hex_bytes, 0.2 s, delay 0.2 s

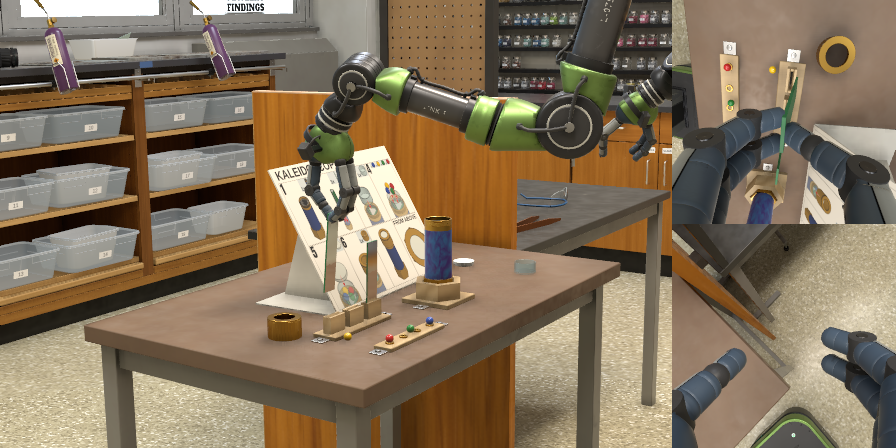R 624 302 2359, -17 84 52, 98 7 20, 58, tips 0 -38 146, 12 37 146, -12 37 146. L -12 323 1787, 5 100 -3, -81 5 58, 0, tips 0 7 144, 12 -7 146, -12 -6 147. Base. Camera 540, 0 19 98, 100 2 0

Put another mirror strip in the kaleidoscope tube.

8008008008008008008998008008008008008008008008007FB8027FF800800800FFF8008018108008008008008107EE800800800
